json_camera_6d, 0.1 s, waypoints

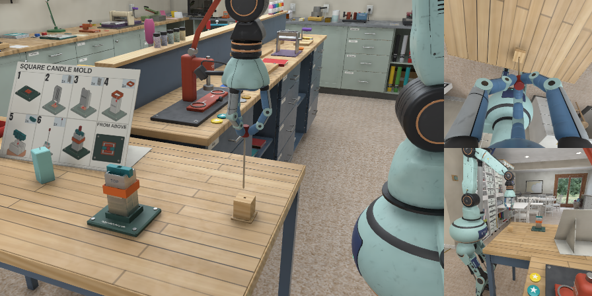R 46 -41 834, 0 92 39, 60 -31 74, 11, tips 0 -11 145, 12 7 145, -13 8 145. Base. Camera 507, 0 -92 -39
{"arm": {"position": [0.046, -0.041, 0.834], "rotation": [-0.799, -0.236, 0.553, 0.601, -0.307, 0.738], "gripper": 0.011, "thumb": [0.000, -0.011, 0.145], "index": [0.012, 0.007, 0.145], "middle": [-0.013, 0.008, 0.145]}, "base": [0.000, 0.000, 0.000]}

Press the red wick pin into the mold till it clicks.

{"arm": {"position": [0.008, -0.105, 0.807], "rotation": [-0.799, -0.233, 0.554, 0.601, -0.308, 0.737], "gripper": 0.021, "thumb": [0.000, 0.014, 0.129], "index": [-0.019, -0.011, 0.119], "middle": [0.018, -0.010, 0.120]}, "base": [0.000, 0.000, 0.000]}
